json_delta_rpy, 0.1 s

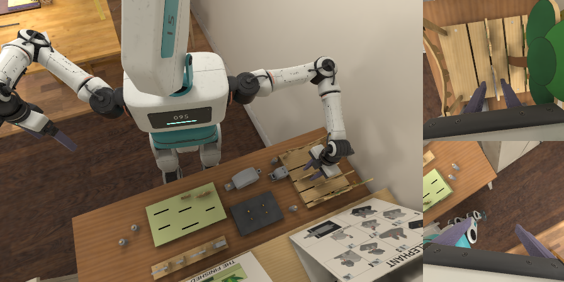R 130 -439 320, 0 0 -100, -48 -88 0, 128. L 308 545 52, 4 1 -100, 98 22 4, 42. Base. Camera 543 21 1008, -44 9 -90, 16 99 3

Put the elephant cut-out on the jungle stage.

{"left": {"position": {"x": 0.1, "y": 0.4, "z": -1.4}, "rotation": {"roll": -0.2, "pitch": -0.6, "yaw": 0.0}, "grip": 0.02}}
